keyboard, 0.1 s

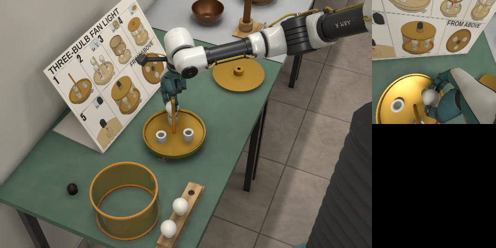R -50 1016 978, 10 88 -46, -29 46 84, 33, tips 15 23 124, 24 71 125, 6 71 125, -10 41 57, -22 41 52. Base. Camera 1115, -1 75 66, 100 1 0

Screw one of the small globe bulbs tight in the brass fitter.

> e12 x14 ring 0 2 -1 little -1 2 -2
